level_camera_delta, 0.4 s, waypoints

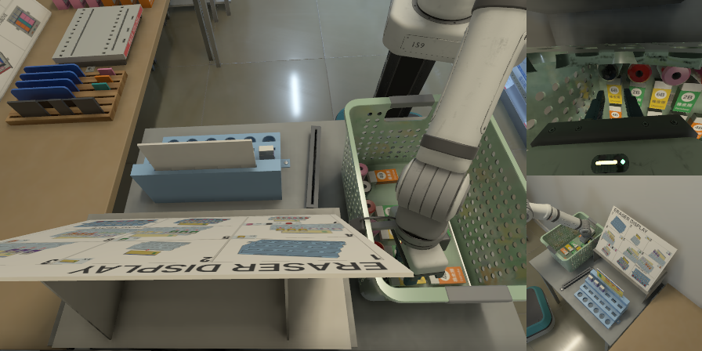R 218 577 130, 12 97 -23, -6 24 97, 34. Camera 1427, -6 86 50, 100 7 0

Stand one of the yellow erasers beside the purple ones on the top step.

R501525493500500500500
